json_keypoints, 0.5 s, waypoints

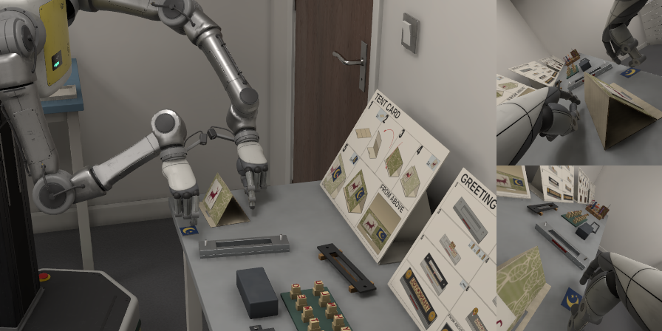R 532 -371 32, 2 0 -100, 38 -93 1, 24, tips 15 23 122, 17 79 124, 7 47 80, -11 44 71. L 663 -215 13, 2 -23 -97, -40 89 -22, 0, tips 27 -85 103, 31 -118 131, 5 -44 70, -11 -41 63. Base. Camera 832 -2085 969, -8 91 -42, 100 9 -1
{"right": {"points": [529.6, -371.2, 152.1, 524.1, -350.6, 31.9, 540.8, -391.6, 32.3], "thumb": [15.1, 22.5, 122.3], "index": [16.7, 79.1, 123.8], "middle": [7.1, 46.8, 80.1], "ring": [-10.9, 43.6, 71.4]}, "left": {"points": [660.8, -187.4, 129.5, 659.4, -206.4, 10.6, 667.4, -224.2, 15.0], "thumb": [27.1, -85.2, 102.5], "index": [31.2, -118.2, 130.7], "middle": [5.4, -43.6, 70.2], "ring": [-10.6, -40.8, 62.9]}, "base": [0.0, 0.0, 0.000]}

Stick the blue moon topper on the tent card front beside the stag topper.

{"right": {"points": [527.0, -370.0, 121.4, 523.1, -349.8, 1.1, 539.4, -391.0, 1.8], "thumb": [14.7, 22.4, 122.2], "index": [16.4, 79.1, 123.7], "middle": [7.1, 47.0, 79.6], "ring": [-10.9, 43.6, 71.0]}, "left": {"points": [661.3, -186.5, 129.3, 659.9, -205.5, 10.4, 667.8, -223.3, 14.9], "thumb": [27.2, -84.7, 102.2], "index": [31.3, -118.2, 130.6], "middle": [5.6, -43.2, 69.9], "ring": [-10.6, -40.9, 62.9]}, "base": [0.0, -0.2, 0.000]}
